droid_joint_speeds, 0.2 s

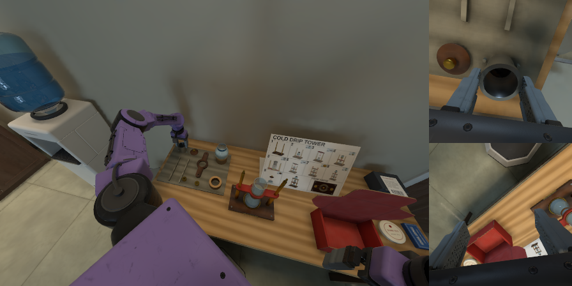R joints 151 57 62 142 -20 -100 105, 281 -159 414, 0 0 -100, 0 100 0, 94. L joints 90 72 44 58 -45 -62 24, 423 646 73, 0 0 -100, -50 87 0, 57. Torso joints 818. Base. Head 43 48. Camera 108 54 793, 49 46 -74, 68 -73 0

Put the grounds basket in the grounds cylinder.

[0.00, 0.00, 0.00, 0.00, 0.00, 0.00, 0.00, 0.00, 0.15, 0.08, -0.02, 0.11, -0.10, -0.09, 0.10, 0.46, 0.000, 0.000, 0.000, 0.00, 0.00, 0.00]
